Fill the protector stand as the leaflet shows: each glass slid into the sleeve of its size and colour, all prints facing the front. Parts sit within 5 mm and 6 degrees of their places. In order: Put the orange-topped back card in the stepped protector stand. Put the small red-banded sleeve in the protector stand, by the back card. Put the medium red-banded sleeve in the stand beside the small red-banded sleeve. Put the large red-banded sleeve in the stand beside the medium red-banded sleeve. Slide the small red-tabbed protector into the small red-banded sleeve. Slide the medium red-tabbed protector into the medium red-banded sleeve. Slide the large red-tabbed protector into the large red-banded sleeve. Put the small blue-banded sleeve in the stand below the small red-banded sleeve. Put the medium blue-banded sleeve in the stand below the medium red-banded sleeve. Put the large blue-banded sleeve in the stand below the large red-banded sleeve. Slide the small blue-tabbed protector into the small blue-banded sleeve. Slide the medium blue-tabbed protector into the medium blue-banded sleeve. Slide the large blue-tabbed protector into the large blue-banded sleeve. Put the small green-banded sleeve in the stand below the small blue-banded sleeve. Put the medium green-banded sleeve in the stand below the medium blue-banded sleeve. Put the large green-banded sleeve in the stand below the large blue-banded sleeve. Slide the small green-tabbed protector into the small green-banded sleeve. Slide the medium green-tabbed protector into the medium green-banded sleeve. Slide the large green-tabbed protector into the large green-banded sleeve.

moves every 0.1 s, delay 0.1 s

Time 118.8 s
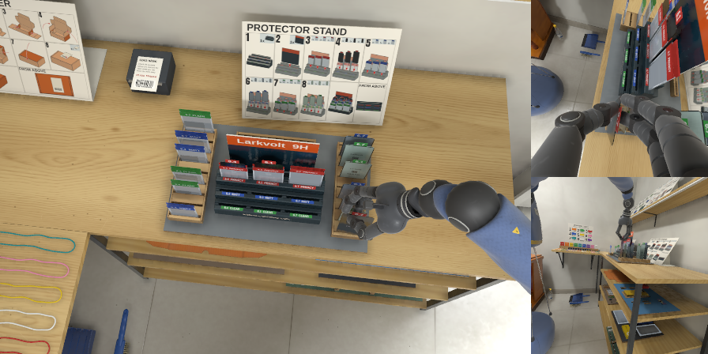C569 R551782335453587514504486599000t500488676i515511679m485505676e663713240

hold
R499497498
R498496498
hold
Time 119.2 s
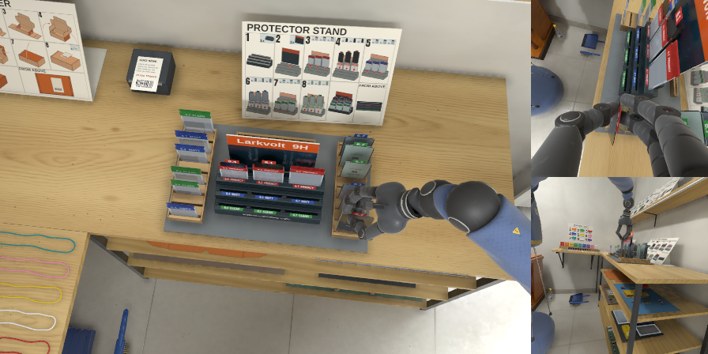C569 R551782335453587514504486599000t500488676i515510678m485505676e663713240

R497497499501498499500
R496497499501497499500
R496497499501497499500
R497498499
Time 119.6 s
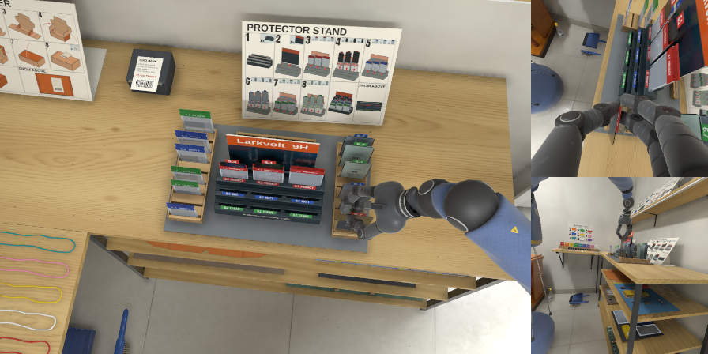C569 R550781335453587514501485599000t500488676i515510678m485505676e662712241

R497498499501498500500
hold
hold
hold
